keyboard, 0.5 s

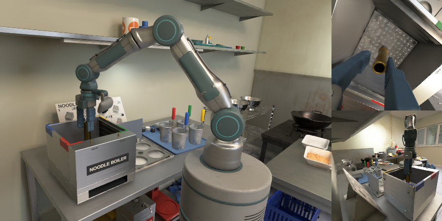R -320 365 931, 0 100 0, 88 1 -48, 41. Base. Camera 602, 2 27 96, 100 -6 0

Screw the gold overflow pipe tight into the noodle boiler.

> a1 w16 q62
